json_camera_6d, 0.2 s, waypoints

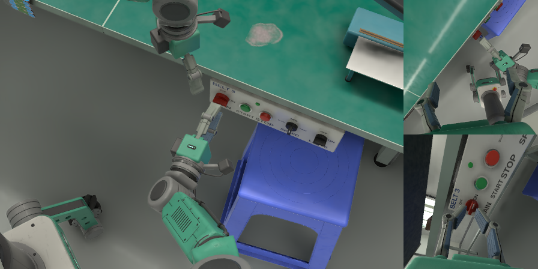R 30 -48 1229, 42 -83 37, 13 46 88, 20. L -42 -136 1096, 0 40 91, 49 80 -35, 116. Camera 1770, 0 -40 -91
{"right": {"position": [0.030, -0.048, 1.229], "rotation": [0.901, 0.319, -0.294, 0.126, 0.456, 0.881], "gripper": 0.020}, "left": {"position": [-0.042, -0.136, 1.096], "rotation": [0.871, -0.448, 0.202, 0.492, 0.797, -0.351], "gripper": 0.116}}

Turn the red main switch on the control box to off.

{"right": {"position": [0.033, -0.056, 1.234], "rotation": [0.901, 0.320, -0.293, 0.125, 0.456, 0.881], "gripper": 0.014}, "left": {"position": [-0.042, -0.136, 1.096], "rotation": [0.871, -0.448, 0.202, 0.492, 0.797, -0.350], "gripper": 0.116}}
